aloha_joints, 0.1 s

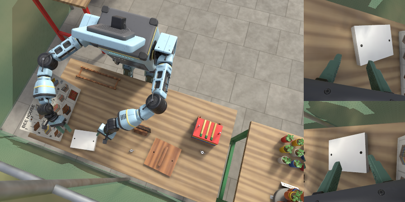R joints 99 43 -94 68 -65 47 -3, 656 -251 121, 35 52 -78, 33 -84 -42, 56. L joints 112 14 -119 75 -85 31 55, 614 -9 103, 35 -44 -83, -21 -90 38, 54. Torso joints 472. Base. Camera 730 440 1540, -31 -14 -94, -32 95 -3
[1.957, 0.236, -2.072, 1.317, -1.488, 0.540, 0.962, 0.49, 1.720, 0.756, -1.639, 1.179, -1.141, 0.813, -0.053, 0.51, 0.472, 0.000, 0.000, 0.000]

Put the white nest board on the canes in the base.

[1.936, 0.082, -2.137, 1.185, -1.653, 0.474, 1.286, 0.49, 1.663, 0.663, -1.616, 1.063, -1.119, 0.813, -0.137, 0.51, 0.472, 0.000, 0.000, 0.000]
